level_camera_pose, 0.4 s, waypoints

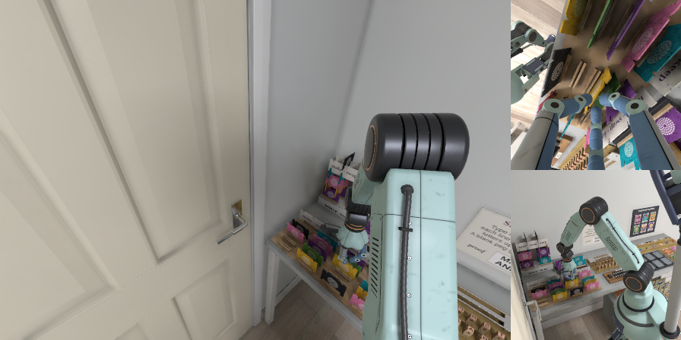R 323 660 446, 6 100 -8, 77 0 64, 13, tips 0 -15 146, 12 8 147, -12 8 147. Base. Camera 744, 0 55 84, 100 0 0
R581665362506600492577500564013t500500500i500500500m500500500 B500500500

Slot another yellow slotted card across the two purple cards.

R581669361506600492577501564012t500499500m501500500
